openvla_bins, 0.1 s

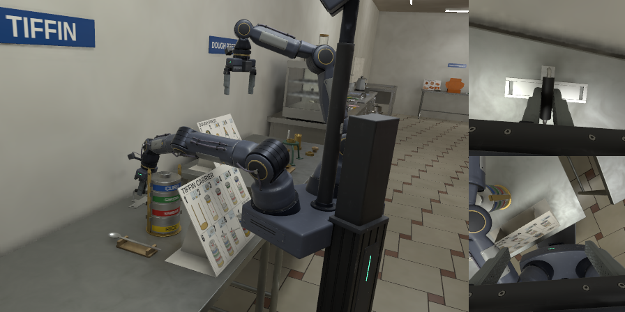R 18 -247 1454, -7 96 26, 76 -12 64, 110. L -415 160 1708, -31 89 32, 30 -23 93, 15. Base. Camera 684, 7 -96 -26

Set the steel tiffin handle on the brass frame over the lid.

128 128 128 128 128 128 255 128 120 126 128 128 128 1 128 128 128
